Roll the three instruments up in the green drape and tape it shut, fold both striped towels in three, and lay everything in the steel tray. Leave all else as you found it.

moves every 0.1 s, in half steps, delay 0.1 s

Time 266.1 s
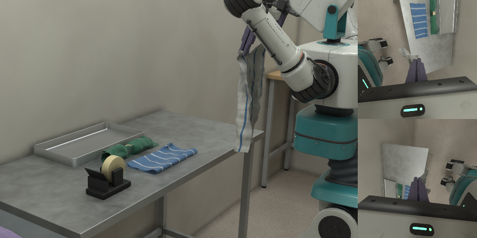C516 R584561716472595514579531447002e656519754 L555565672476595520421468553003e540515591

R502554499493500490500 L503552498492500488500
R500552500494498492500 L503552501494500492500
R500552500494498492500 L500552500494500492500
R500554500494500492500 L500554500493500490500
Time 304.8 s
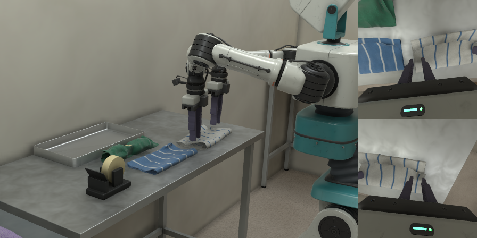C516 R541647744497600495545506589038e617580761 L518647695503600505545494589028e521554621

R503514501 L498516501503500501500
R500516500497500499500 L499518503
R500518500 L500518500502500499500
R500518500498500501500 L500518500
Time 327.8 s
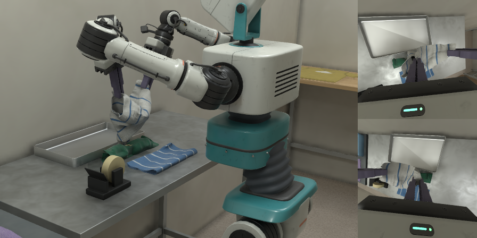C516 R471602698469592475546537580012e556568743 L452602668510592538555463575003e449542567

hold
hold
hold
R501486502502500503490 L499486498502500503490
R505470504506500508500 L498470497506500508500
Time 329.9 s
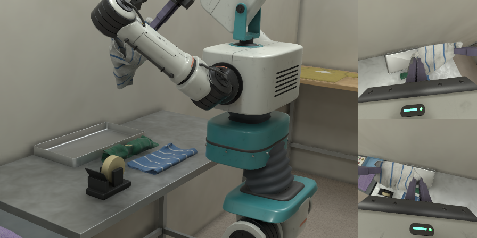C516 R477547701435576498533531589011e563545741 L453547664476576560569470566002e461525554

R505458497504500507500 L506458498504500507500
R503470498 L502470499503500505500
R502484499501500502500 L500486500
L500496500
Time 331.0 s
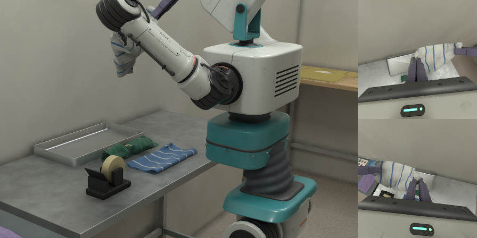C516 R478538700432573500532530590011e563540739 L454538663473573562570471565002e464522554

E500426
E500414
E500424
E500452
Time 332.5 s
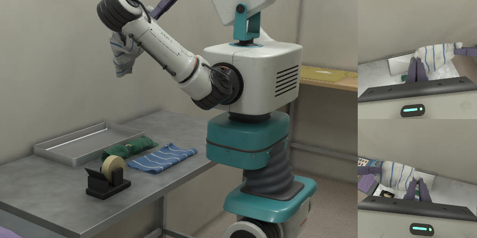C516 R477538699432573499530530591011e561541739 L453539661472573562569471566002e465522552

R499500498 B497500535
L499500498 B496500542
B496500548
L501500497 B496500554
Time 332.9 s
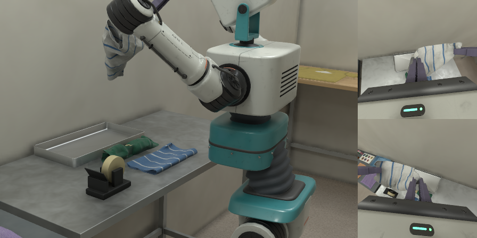C516 R470539688432573492520530593011e549541737 L450539649465573559562471573002e474522541

B495500560
B495499565
B495499569
R500500500 B494500573
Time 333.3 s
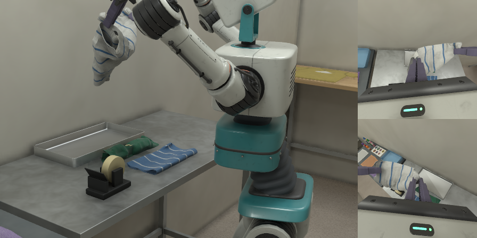C516 R460539669435573479503530595010e529540731 L447539626455573551547471583002e491522525

L500500498 B493500576
B493499578
B494499580
R500500500 B494500581
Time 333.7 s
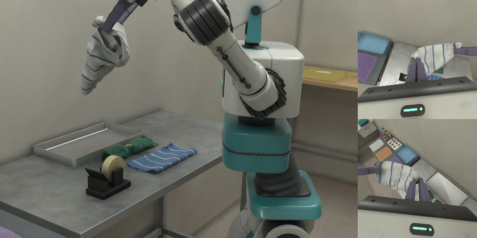C516 R453539641442573465481530594010e505540718 L451539596444573540527470592002e516522508

B494500581
B493499580
B493499579
B494500577
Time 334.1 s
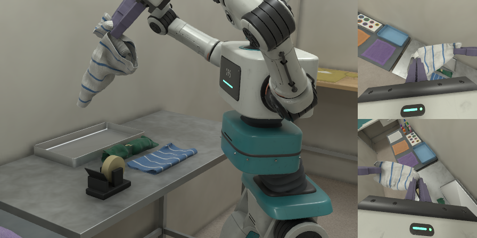C516 R452539610452573451458530586010e484540699 L462539567436573525503470595002e547522498

B495500574
B495500570
B494499566
B495499561
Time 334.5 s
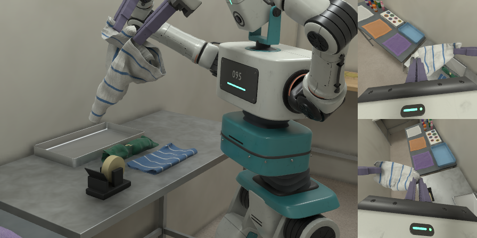C516 R457539586463573443441530575010e469540676 L476539546433573511483470594002e577522496

R501498503 B495500555
R497500501 L497500501 B496500549
R499500502 B497500543
B497500536
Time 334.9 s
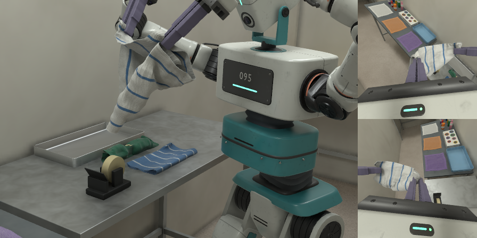C516 R467539565476573436427530562010e462540658 L493539528432573497465470589002e599522499

B498500529
B498500522
B499500514
R499500502 L497500503 B499500506
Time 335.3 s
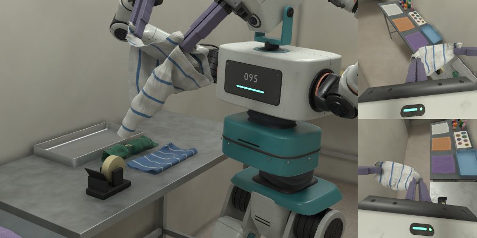C516 R474538555482573434422530555010e459540647 L503538522432573491456470585002e611522502

B494500501
B483500500
B470500500
B458500500
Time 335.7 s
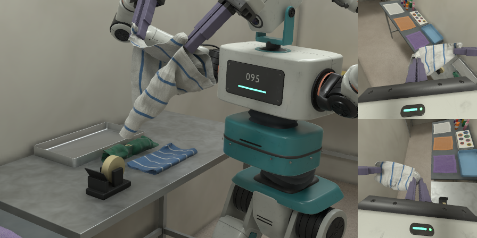C516 R476539556483573434421530554010e461541648 L505539523433574490455471584002e614522505

B448500500
B442500500
B441500500
B442500500
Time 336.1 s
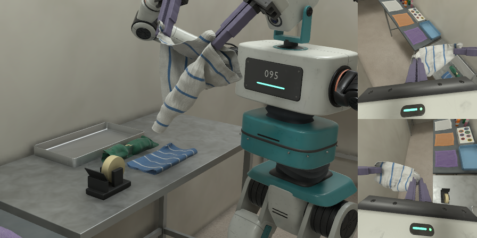C516 R493539571483573434421530554010e477541663 L522539538433573490455471585002e631522520

B447500500
B455500500
B466500500
B479500500
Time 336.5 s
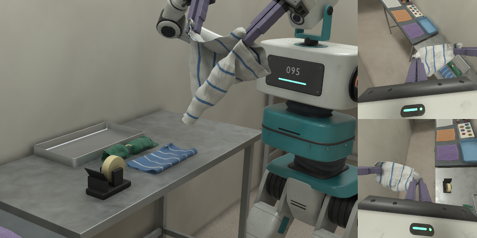C516 R511538587482573434421530554010e495541679 L541538554432573490455471585002e648522536

B492500500
B499500496
B501500489
L500500500 B500500481
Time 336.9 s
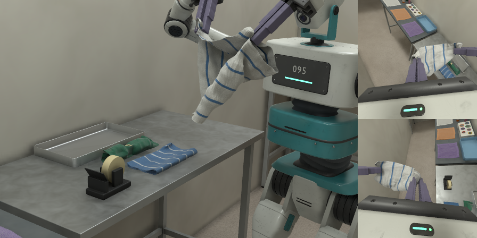C516 R515538591482573434421530554010e500541683 L545538558432573490455471585002e652522539

B499500473
R500500503 L499500502 B498500466
B498500459
R499500502 B497500453
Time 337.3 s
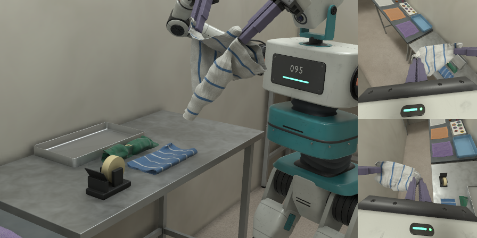C516 R510539600477573436426530560010e502541693 L537538564432573496463471588002e643522537

B497500446
R499500502 B497500441
R499500502 L499500502 B498500436
B498500431
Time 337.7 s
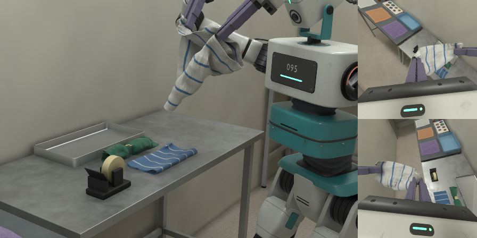C516 R505538616468573439435530570010e512541712 L526539577432573505475471592002e625522536

B497500427
B496500424
L502498501499502502500 B497501422
B497501421
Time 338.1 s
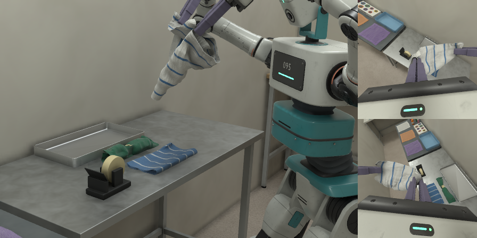C516 R500539647454573449454530584010e529541736 L511539604436573522499471596002e600522538

R500500500 B497500420
L500500502 B497500419
B497500419
B497500421
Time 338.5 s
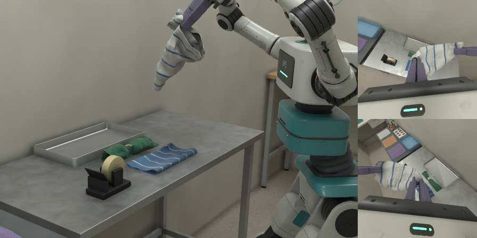C516 R504539678443573462477530593010e554541757 L504538633443573537523471593002e573522547

B497500424
B497500427
B497500430
B497500434
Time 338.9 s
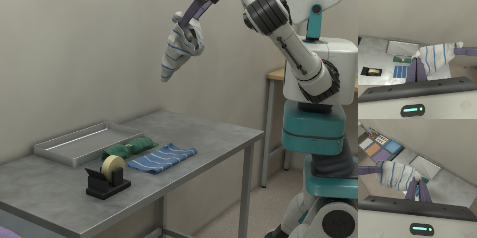C516 R515538705436573477499530595010e582541770 L504538662453573550545471585002e550522562

L501500498 B497501439
R499500498 B498501445
L499500498502500499500 B498500451
B498500457
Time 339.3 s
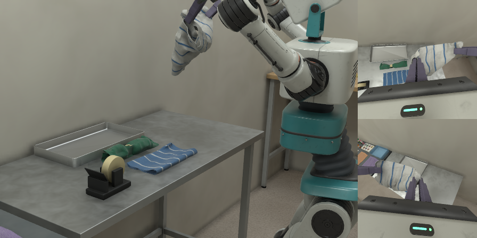C516 R528538725432573489518530594011e606541776 L509538684464573558560471574002e535522578

L500500500 B498500463
B499500471
R499500498 B499500479
L499500498 B500500486
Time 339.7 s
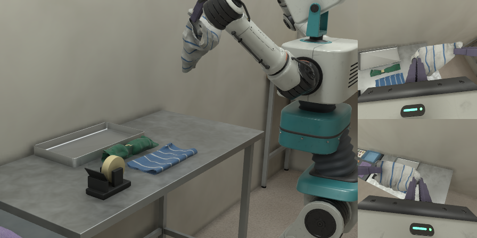C516 R537538735432573498528530591011e621541777 L514538697471573562568470567002e528522588

R499500498 L498500497
hold
hold
hold
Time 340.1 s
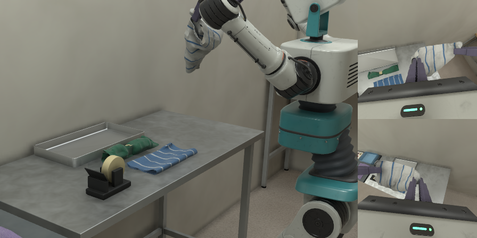C516 R539539737432573499531530590011e624541777 L515539700472573563570470565002e526522590

R500500500
hold
hold
hold
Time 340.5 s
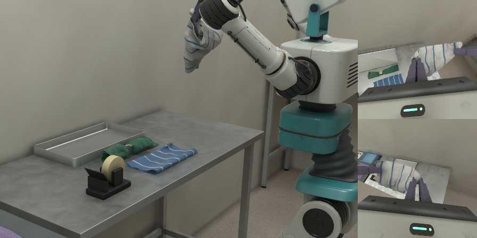C516 R539539737432573499531530590011e624541777 L515539700472573563570470565002e526522590

E500514
E500540
E500568
E500581
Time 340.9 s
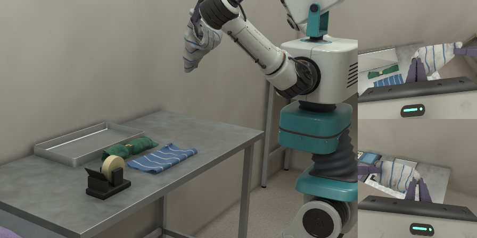C516 R539539737432573499531530590011e624541777 L515539700472573563570470565002e526522590

E500573
E500547
hold
hold
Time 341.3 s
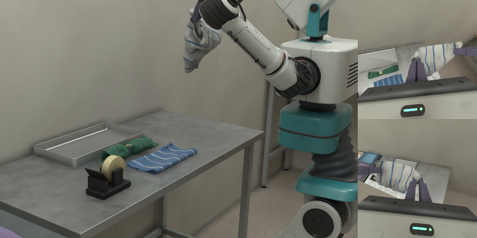C516 R539539737432573499531530590011e624541777 L515539700472573563570470565002e526522590

hold
hold
hold
hold
R506518498499500498500 L504518500499500498500
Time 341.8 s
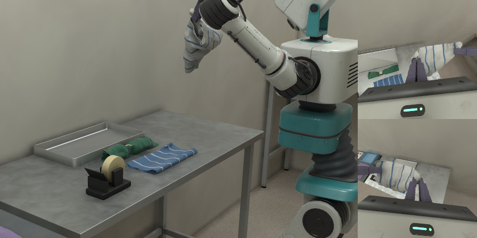C516 R539539737432573499531530590011e624541777 L515539700472573563570470565002e526522590

R512540500498500497500 L512540500498500497500
R517564501497502495500 L516564499497502495500
R521582499496502493500 L520580501496502493500
R522588498495500492500 L519588500495502492500
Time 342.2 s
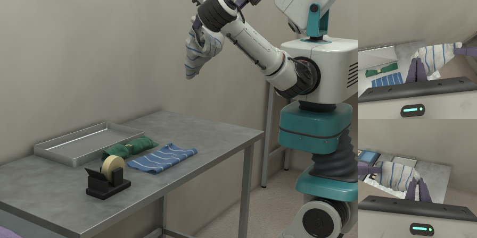C516 R541547737433574499532530590011e626545780 L517547700474574562569470565002e525525589

R521588499493500490500 L519588500495502492500e488518496
R519588500495502492500 L519590500495502492500
R519590500496502491500 L519588500495500492500
R517590501495500492500 L516588499493500493500
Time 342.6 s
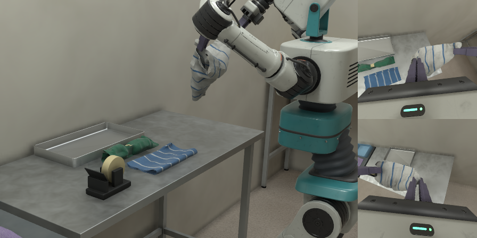C516 R545564737437578496534532588011e632555784 L521564700479578559568468566002e521529588

R516590502493500490500 L514588500493500493500
R514588500493500490500 L514590500495500492500e487520509
R513588499495500492500 L514588500495500492500e487520509
R509584499495500492500 L509584499493500490500e485522514
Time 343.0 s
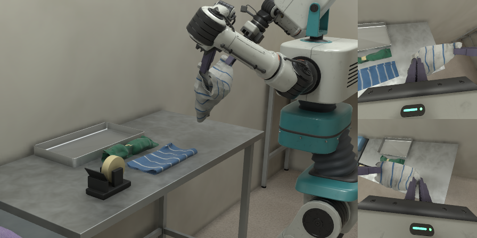C516 R549587737443582493537533587011e638565787 L525587700484582555566467568002e518534590

R502578503496500491500 L503580501493500490500
R493572507496500491500 L492572505493500493500
R483566511496500491500 L483564511494500494500
R478560517496502491500e486516497 L476560515494500494500
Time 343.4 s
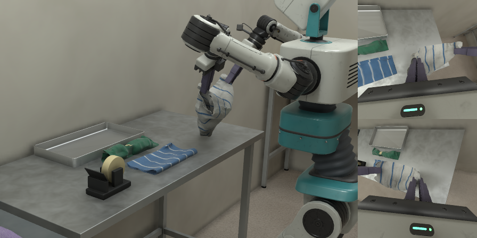C516 R550605737449585490539534585011e640573787 L525605700490586551564466569002e514540594

R474558519498502489500 L473558517493500493500
R471554518499500491500 L471554518491498494500e487516535
R473554517497500492500 L471554518492498495500e490514535
R476552518497502492500 L475552516492498495500
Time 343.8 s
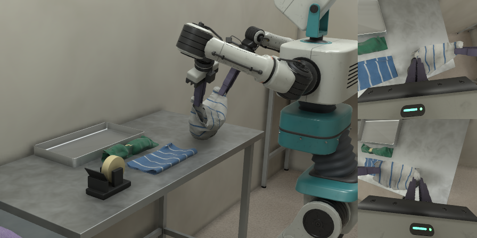C516 R544618741456589488543532584011e636577787 L519618704494589545562467572002e511545601

R478550517499502491500 L475550514492498495500
R476546515500502488500 L476546515492498495500
R476548515500502488500 L476546515491498494500
R478548517498502489500 L476546515490500495500
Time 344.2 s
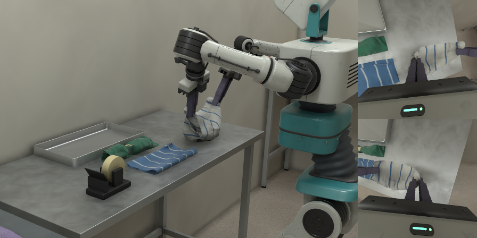C516 R540628745462591487545531584011e631581785 L514628707497591540560469574002e509550608

R478544517499502491500 L476546515490500495500
R475540516501502490500 L475542516490498495500
R475538516500500488500 L475538516491498497500
R478536517500500488500 L475534516491498497500
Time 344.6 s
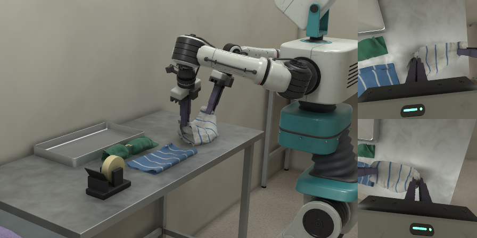C516 R533639749471595486549527583011e624584783 L508639711502595532558473577002e508556617

R478532517501502490500 L476532515491498497500
R476528515502502492500 L479528516491500497500
R480524513502500492500 L480524513492500498500
R485518510500500493500 L483518511494500499500
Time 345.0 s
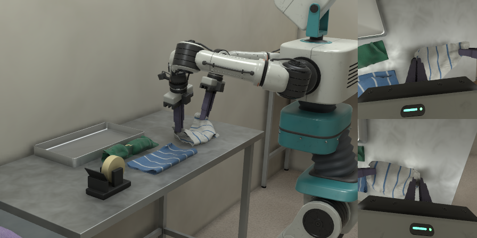C516 R528647752479597486552523582011e616586779 L503647715505597525556477579002e508561626

R488512508500502496500 L488514508496498498500
L493506504497498499500
R498500501502500499500
hold
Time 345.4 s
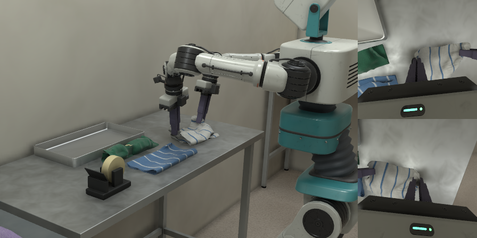C516 R526650754483597486553521582011e611586777 L501650717506598521555479580002e509564631

hold
hold
R501502502500500500519 L499502498498500501528
R500502504501500497500 L497502495496500500500
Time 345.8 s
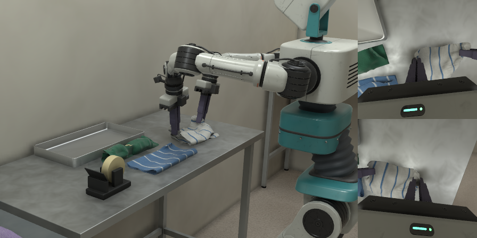C516 R526650754483598487553520582011e611586777 L501650717506598521556479580002e509564631

R502504506503500493500 L494504494493500500500
R502506506505500492500 L493506493491500501500
R502508506505500492500 L494508494491500501500
R502508506506500491500 L493506497491500501500
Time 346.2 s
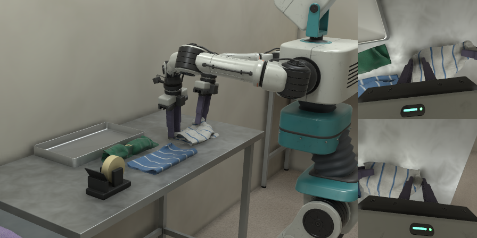C516 R526651755487598488554517582030e609586775 L499651715505599516556483581030e510564633

R500510507506500491500 L493508497491498501497
R498510508505502492500 L493510497491500501509
R498510508505500492500 L493510497491500504500
R501508509505500492500 L492508495491500504500
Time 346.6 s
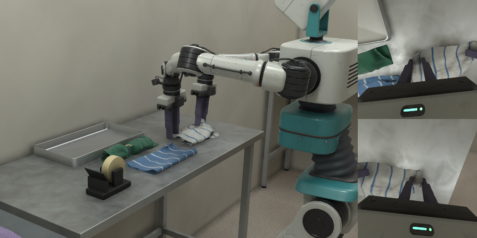C516 R526653757494600493555510583030e605585773 L498653715505600509556490582030e512565638

R505506511504500495500 L488506493494500502500
R506504517 L489504490
R508502519503500501500 L487502487498500501500
R509502518 L489502486
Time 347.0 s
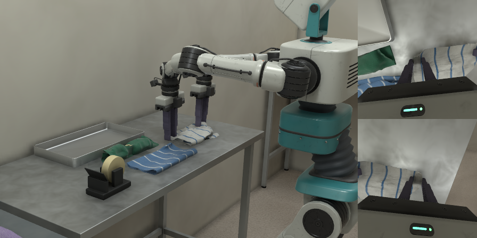C516 R527654760497600495555506583030e603585772 L495654713503600505556494583029e513566640

R508502516502500499500 L490500488498500501500
R508500516 L490500488498500501500
R510494515502500499500 L490496488498500501500
R508490512502500499500 L492492488498500501500
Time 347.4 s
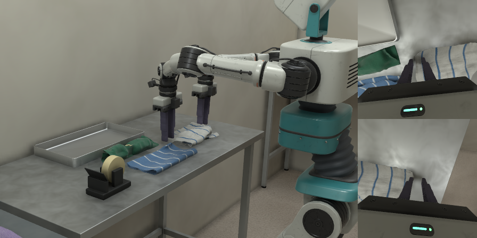C516 R529654764497600496555504583030e605585773 L493654710503600503556496583029e512566638

R505486508 L496486493
R503484505 L496484498
R501484502 L499484498
R500488500 L499488498
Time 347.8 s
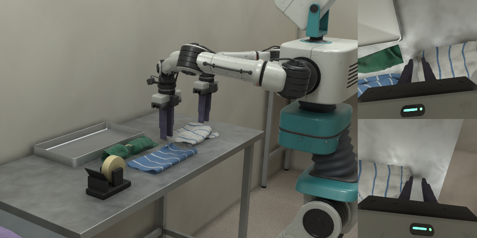C516 R530651765498600497555504583030e606583774 L492651709502600503556496583029e511564637

hold
R500498500
hold
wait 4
L502500499
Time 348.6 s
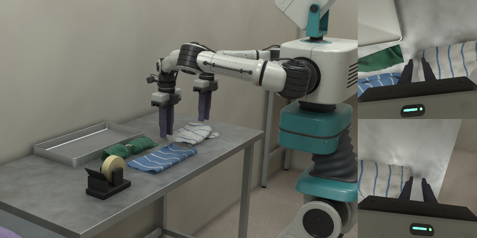C516 R530650765498600497555504583030e606582774 L492650708502600503556496583029e511563637

R501500497
hold
R500500500
hold
R500500500500502500512 L500500500500498500513
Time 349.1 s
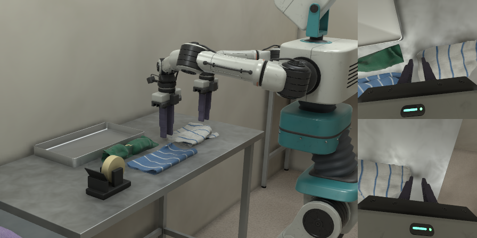C516 R530650765498600497555504583030e606582774 L492650708502600503556496583029e511563637

R497494499500512500500 L499494503500488500500
R493488497499524498500 L499488503500476500500
R490484495499536498500 L498484504500464500500e504480507
R488482493499546498500 L496482505499452498500e505484511
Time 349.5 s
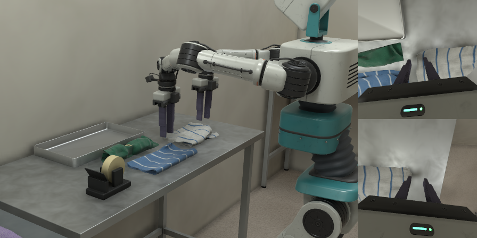C516 R529648764498600497566504575042e606582774 L492648709502600503544496590042e511562637

R486484493499552498500 L497484507499448498500e505488511
R484490494499554498500 L497490507499448498500e504494507
R486494493499552498500 L496494505499448498500e504496509
R487496494499552498500 L497498507499448498500
